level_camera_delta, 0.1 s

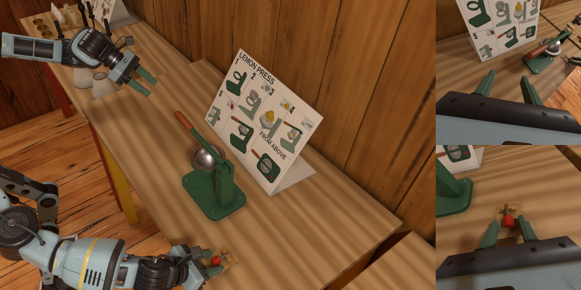R -17 906 441, 65 60 46, 58 0 -82, 43. L -222 699 937, 75 65 -16, -20 -1 -98, 54. Base. Camera 927, 0 72 69, 100 0 0

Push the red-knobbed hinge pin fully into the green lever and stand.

R500501500500500500460 L500500500
